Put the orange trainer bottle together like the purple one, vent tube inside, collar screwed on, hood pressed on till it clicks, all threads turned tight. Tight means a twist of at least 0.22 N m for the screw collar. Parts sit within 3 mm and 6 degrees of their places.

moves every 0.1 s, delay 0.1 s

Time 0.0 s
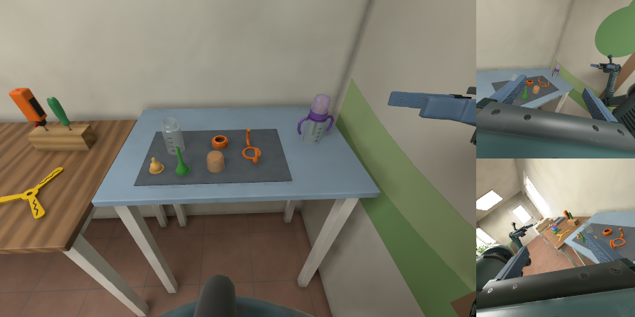C542 R549534313406508533534535587110e598599267 L426534296572507569570490429110e391601232

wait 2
R498500501499500499500
R494501503499499498500
R489502506498498497500e500495509
R486503508497498496500e500493513
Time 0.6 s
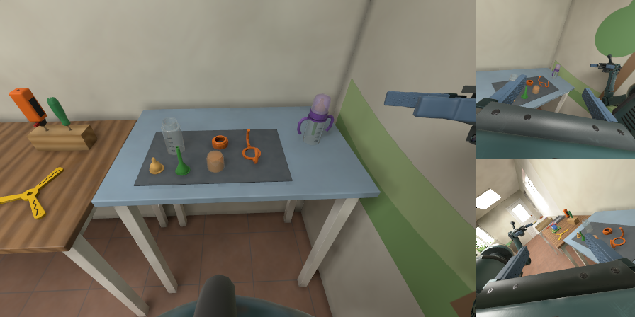C542 R548534314406510532534535587110e598598267 L426534296572507569570490429110e391601232

R482504509496498494500e501490515
R479506510495497492500e502487517
R477507511495498490500e503485519
R476509512495499489500e503483520
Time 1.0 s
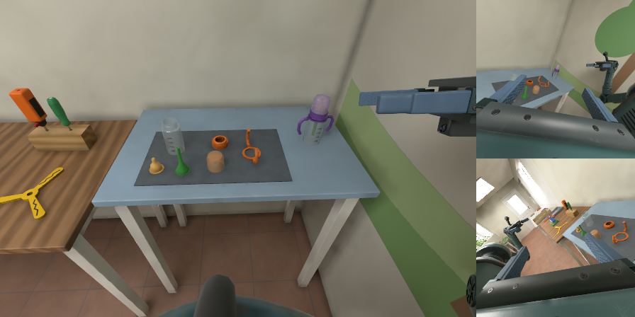C542 R540536319406521528534538586110e599595274 L426534296572507569570490429110e391601232

R475511512494499488500e504481520
R475514513494500486500e504478520
R477516513494502484500e504477520
R480518513495503484500e504475518
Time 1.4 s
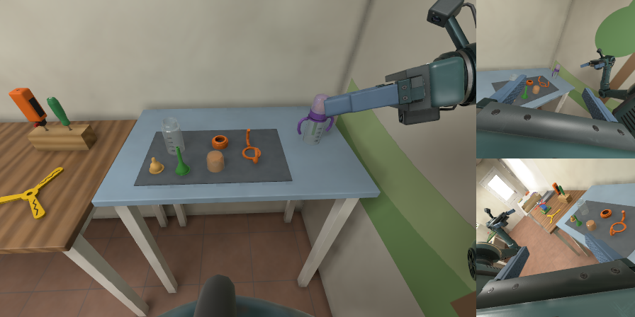C542 R529542324412542525541538583110e600586282 L426534296572507569570490429110e391601232

R483521514496505483500e505475516
R487522515496506483500e505474515
R492522515497507483500e504474513
R497522515498508483500e505474510
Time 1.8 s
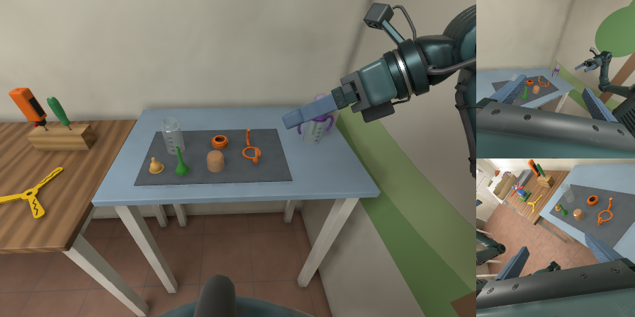C542 R522551330428564527556531577110e602575290 L426534296572507569570490429110e391601232

R501521515499509484500e505475508
R506520516500510484500e505476507
R501502500499500500500
hold
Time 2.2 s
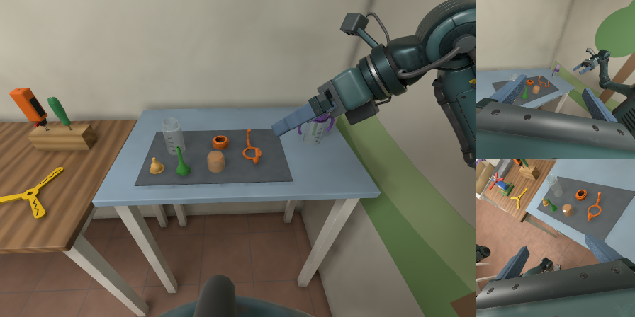C542 R522555333437572530563525573110e604569293 L426535296572507569570490429110e392601232

hold
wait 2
B502501501
B509505506
B521513515
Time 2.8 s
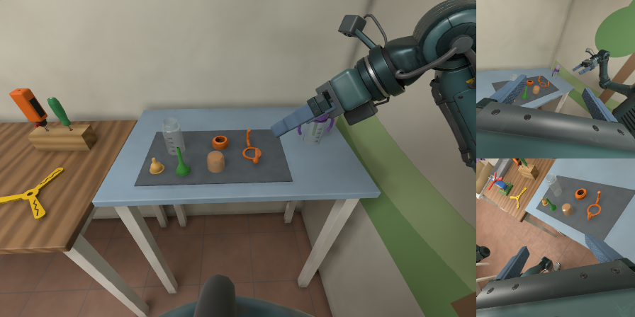C542 R522555333438572530564525573110e603569292 L426534296572507569570490429110e391601232

B534521524
B544526530
B549529534
B549530535
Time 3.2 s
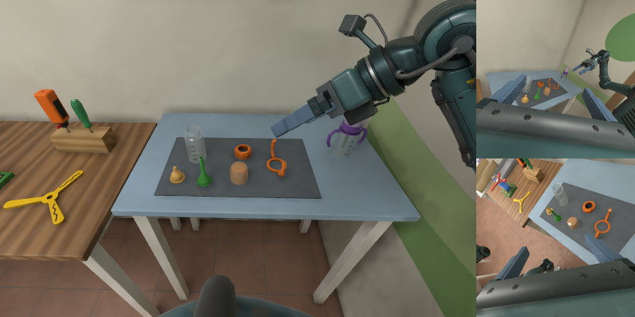C542 R522555333438572530563525573110e606569289 L426534296572507570570490429110e393601231

B545528532
B538523527
B528517520
B515509511
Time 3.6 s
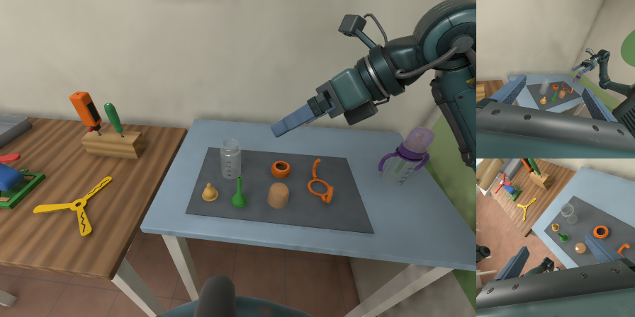C542 R522556333438573529563525573110e605569290 L426535296572507569570490429110e393601231

hold
hold
hold
hold
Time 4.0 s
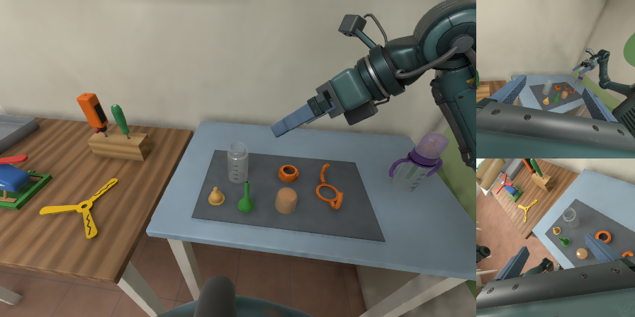C542 R522555333437572529563525573110e603569293 L426534296572507569570490429110e391601232

hold
hold
hold
R508510505499505498460
R516520511498510496460
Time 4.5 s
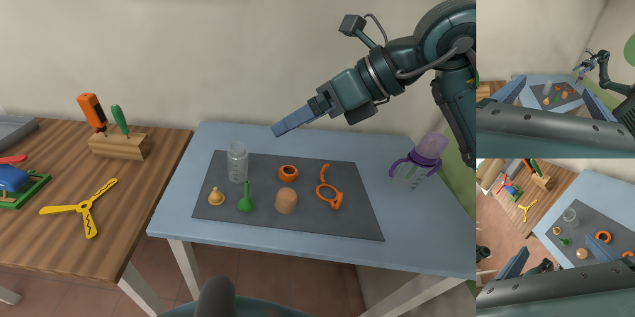C542 R522556333438572530564525573110e603569293 L426534296572507569570490429110e391601232

R523528515497513494460
R526533517497516492460
R528536518497517492460
R529535518496517492460
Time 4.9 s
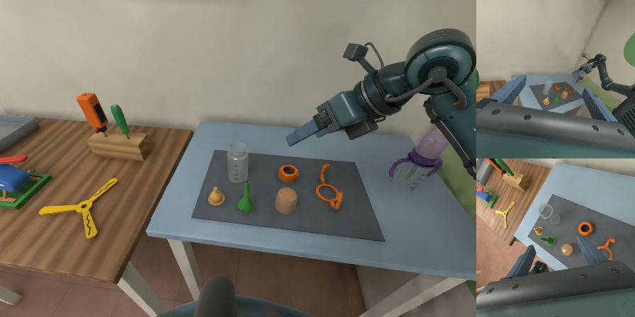C542 R532569340453579538580521556078e608570287 L426534296572507569570490429110e391601232

R530535518496518492461
R529535518497518492500
R529535517497517492500
R529535516496517492500
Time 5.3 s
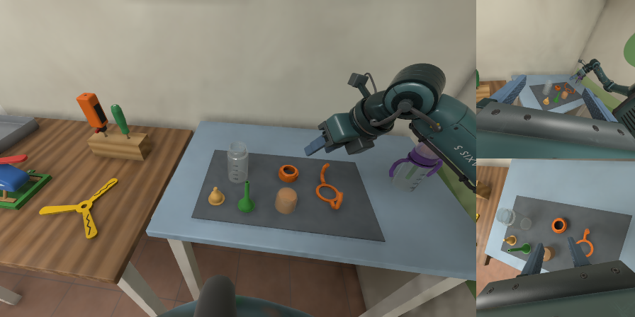C542 R545584348473586544594513532042e611572282 L426534296572507569570490429110e391601232

R529534516496517491500
R527532515497517492500
R522526512498514494500
R516519509498510495500
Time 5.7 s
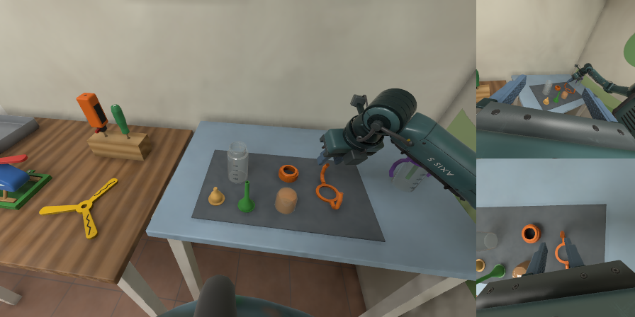C542 R557598355494590543600503508034e610574281 L426534296572507569570490429110e391601232

R509510505
hold
hold
hold
R497506504
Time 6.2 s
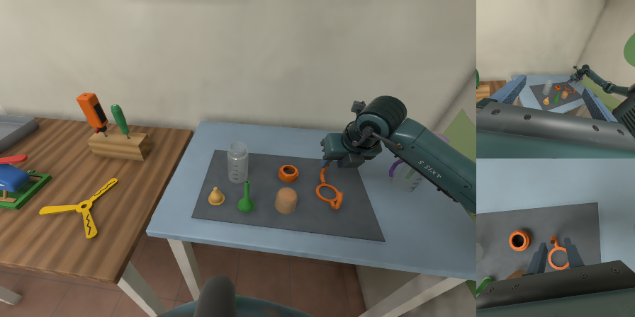C542 R560602357499591542600500501034e610575282 L426534296572507569570490429110e391601232

R496513508
R497517509
R498518509
R500517508
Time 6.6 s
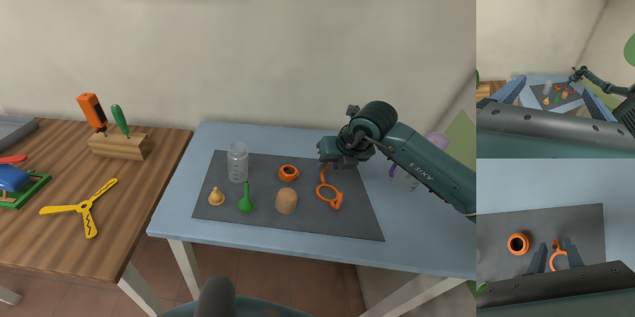C542 R559606359499591542600500501034e608577282 L426534296572507569570490429110e391601232

R500514506
R499508503
hold
hold
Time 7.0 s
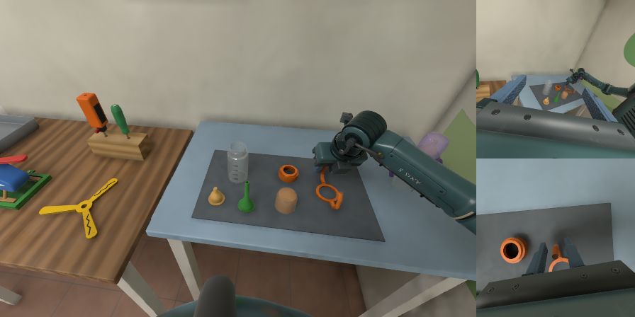C542 R559612362499591542600500502034e606579283 L426534296572507569570490429110e391601232

hold
hold
R501500500500501500474 L511504508501503498470
L523509516503507495500
R500500500500501500500 L532514523504509493500
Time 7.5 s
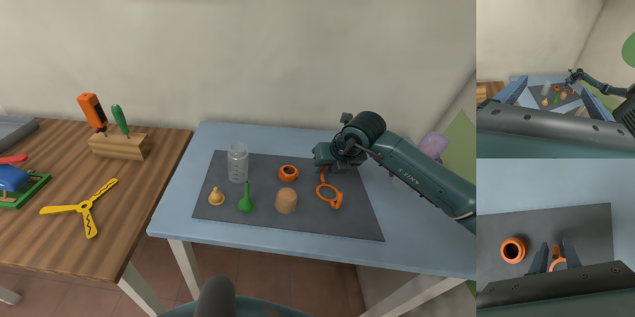C542 R559612362500591542600500501025e606579283 L429536298574505567567489427100e392602233

R499498500500501501500 L537516526504511492500
R496491499499500503500 L540516527505512492500
R492484498497500505497 L541516528505512492500
R485483497495503509500 L541517528505512492500
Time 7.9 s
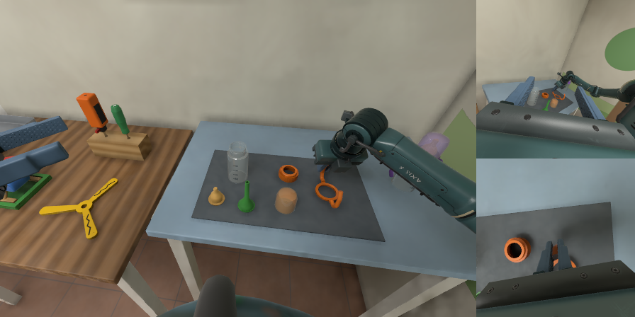C542 R558610361497591541600503500010e606579283 L445542309584491553552488416080e403609237

R481486496494505514500 L540517528505512492500
R478488495493506516500 L540518527505512491500e537510521
R478488494492506516500 L539517527504512491500e538507522
R477487495492506517500 L539517527504512492500
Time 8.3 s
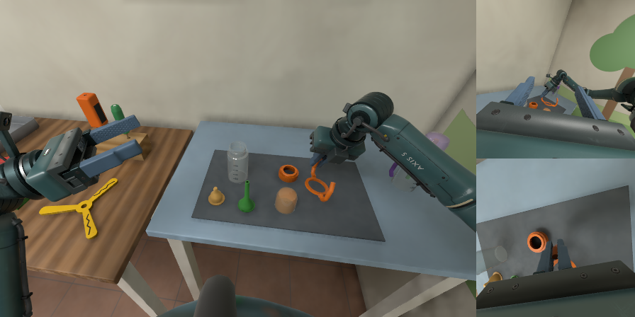C542 R549603360482592533597522491009e604579286 L462549321590476536534488407080e417614246

R478487495492507517500 L540517527505512492500
R477488494492507516500 L539517526505512492500
R477487495492506516500e489509503 L537516525504511492500
R477486495493506516500 L530513520503509494500
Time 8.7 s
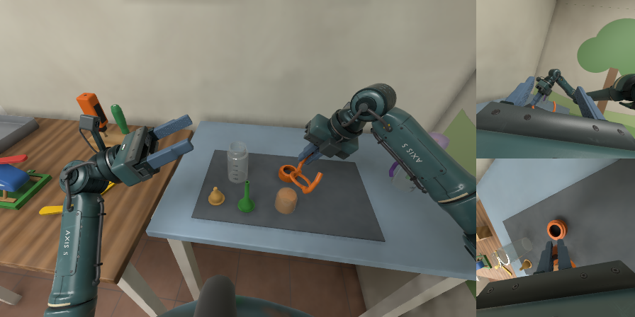C542 R539598357462589525587544478009e600581288 L479556333591463517515492402080e432614256

R478486495493506516500 L521509515503506496500
R478486495492506516500 L510504508502503498500
R478486496492507516500 L503502502
R478486496492507516500
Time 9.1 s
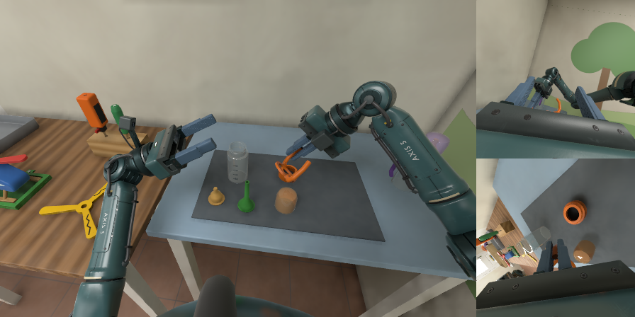C542 R530592355443580520572560465009e596584288 L487560338590458508507495400080e439612263

R478485496493506517500
R479485496493506517500 L500500500
R478485496492506516500
R478485496492506516500
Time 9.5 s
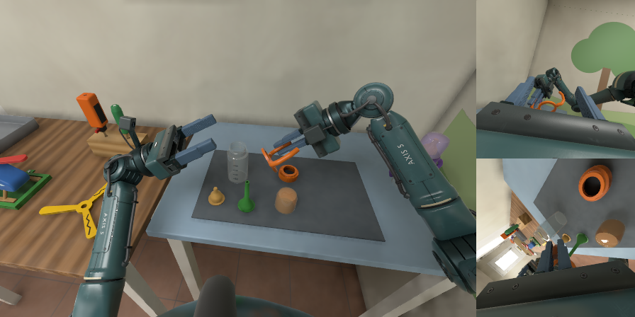C542 R520585353427566518551571451009e592589288 L487560338590458509507495400080e439612263

R479485496493507516500
R480485496492507516500
R479485497492506516500e483515494
R479485497493506516500
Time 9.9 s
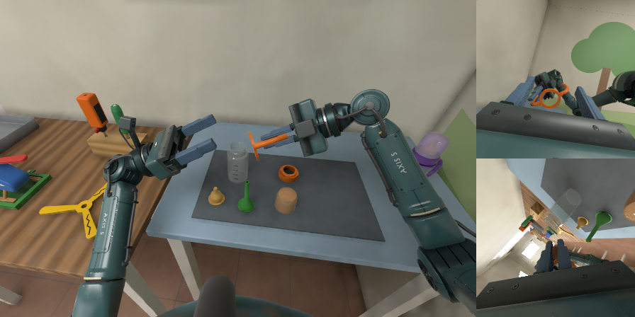C542 R511578352415549519528574438009e587594286 L487560338590458509507495400080e439612263

R481485497493506515500
R485488498494505513500
R489491499496504510500
R494496499498502505500
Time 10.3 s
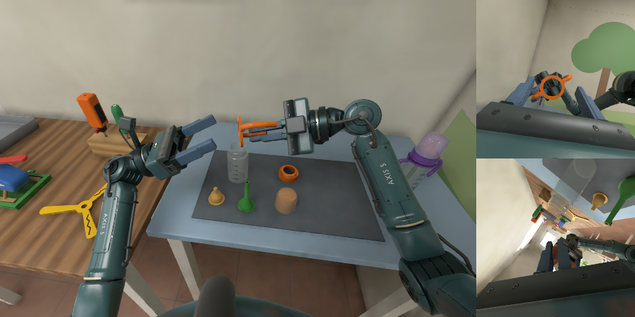C542 R504573351408532522508571430009e580599284 L487560338590458509507495400080e439612263

hold
R500500500
hold
L501500500
L509500501
L517499502
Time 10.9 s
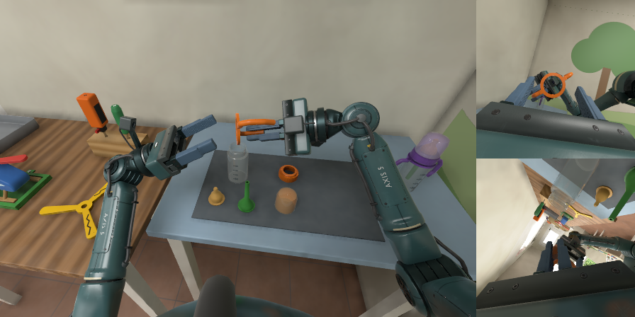C542 R503572351407530523505571429009e579600283 L487560338590458509507495400080e439612263

L522499503
L523499502500501500500e515498504
L521499502
L518500502
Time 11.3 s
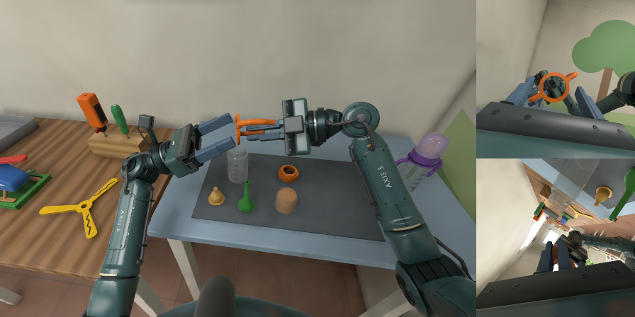C542 R503572351407530523505571429009e579600283 L497559339590458508506495400080e444611264

L510500501
hold
L500500500
hold
L500500500500500500478
hold
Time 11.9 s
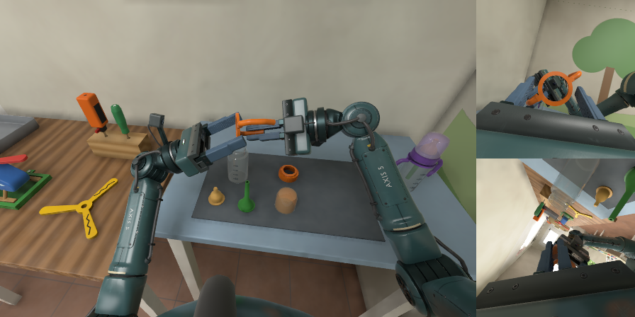C542 R503572351407530523505571429009e579600283 L500559339590458508506495400080e447611265

hold
L500500500501500500500
hold
hold
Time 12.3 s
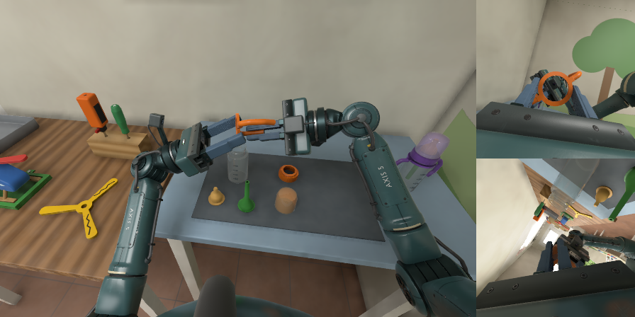C542 R503572351407530523505571429009e579600283 L500559339590458508506495400062e447611265

L500500500500500500496
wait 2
R500500500499500500520
R502500500 L499500500501499500500
R511499499 L495499502500499503500
R521498498501500500500 L493498504497499507500
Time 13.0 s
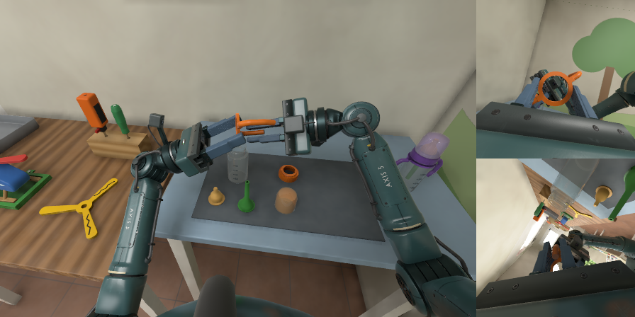C542 R503572351407530523505570429023e579600283 L500559339590458508507496400061e447611265

R530497497 L496497506495498511500
R535496494 L501497507495497515500
R539496491 L503497508495496517500
R539497489e518499485 L502497509495496517500
